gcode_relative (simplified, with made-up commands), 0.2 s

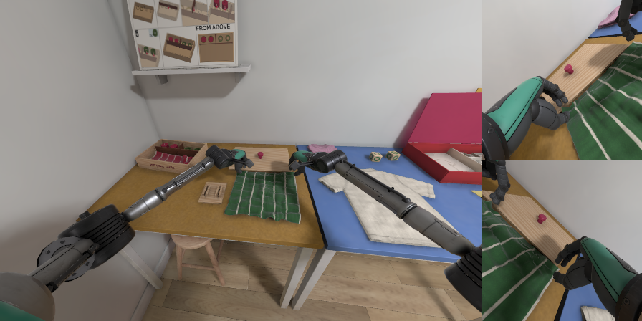R 738 -56 43, 26 13 -96, 88 38 29, 16, tips 15 31 124, 24 62 126, 7 63 126, -10 40 66, -22 40 59. L 711 172 40, 27 -5 -96, -95 14 -27, 17, tips 15 -31 124, 23 -62 126, 6 -63 125, -10 -40 66, -22 -39 60. Base. Head 14 26. Camera 165 22 491, 78 22 -58, 24 -97 -4

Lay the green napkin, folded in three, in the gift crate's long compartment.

T1 G91 G1 X-18.8 Y0.7 Z12.2 A-1.5 B3.1 C0.4 S16.0
T2 G91 G1 X-16.7 Y-0.8 Z14.3 A0.7 B3.1 C1.8 S16.4
